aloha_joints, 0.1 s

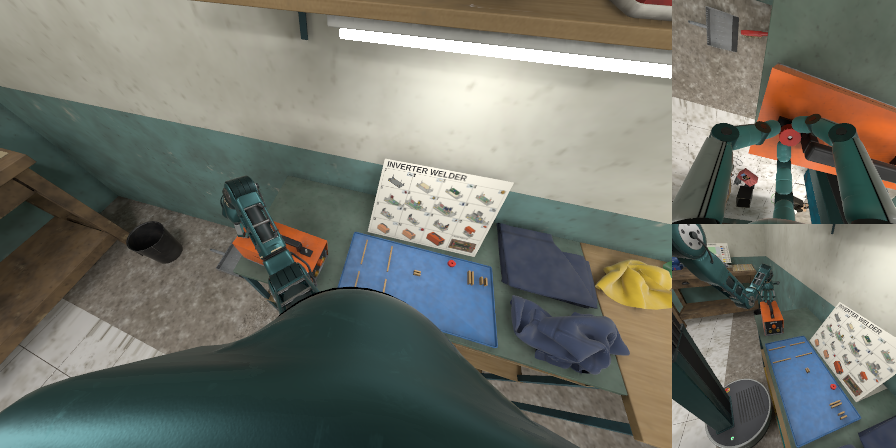R joints -43 32 86 16 -81 158, 439 380 148, -1 0 -100, -38 -93 0, 21, tips 0 -14 149, 17 10 152, -19 11 152. Torso joints 743. Base. Camera 98 13 804, 53 10 -84, 19 -98 0
[-0.755, 0.561, 1.496, 0.278, -1.416, 2.764, 0.14, 0.000, -0.014, 0.149, 0.017, 0.010, 0.152, -0.019, 0.011, 0.152, 0.743, 0.000, 0.000, 0.000]

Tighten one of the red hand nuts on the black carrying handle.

[-0.765, 0.558, 1.503, 0.236, -1.399, 2.815, 0.09, 0.000, -0.020, 0.151, 0.015, 0.009, 0.150, -0.015, 0.009, 0.150, 0.743, 0.000, 0.000, 0.000]
